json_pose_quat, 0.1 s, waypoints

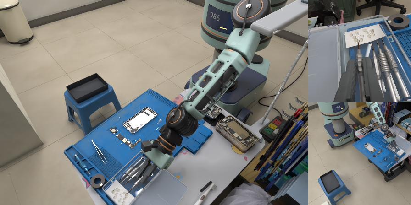R 814 269 451, 83 7 -56, 9 -100 1, 11. Camera 945 521 1083, -44 -55 -71, -77 63 -1
{"arm": {"position": [0.814, 0.269, 0.451], "rotation": [0.019, -0.882, -0.042, -0.469], "gripper": 0.011}}

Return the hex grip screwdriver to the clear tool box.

{"arm": {"position": [0.813, 0.269, 0.445], "rotation": [0.020, -0.883, -0.042, -0.467], "gripper": 0.009}}
